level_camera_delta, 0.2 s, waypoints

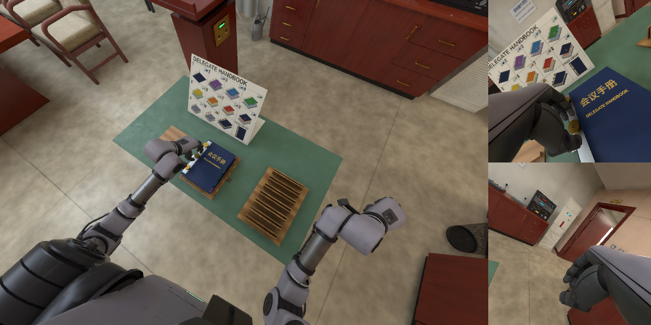R 440 584 82, 37 91 17, 83 -41 37, 15, tips 15 31 125, 22 61 125, 5 62 125, -12 62 121, -31 63 110. L -225 717 339, 1 100 -1, -52 0 -85, 35, tips 15 -22 124, 23 -72 126, 5 -72 126, -11 -40 65, -27 -37 59. Base. Camera 807, 0 92 39, 100 0 0

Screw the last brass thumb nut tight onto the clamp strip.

R500500500500500500501t500500500i500500500m500501500r500499500l500500500 L500509500500480500500t500501500i500500500m500500500r500500500l499500500 B500500500
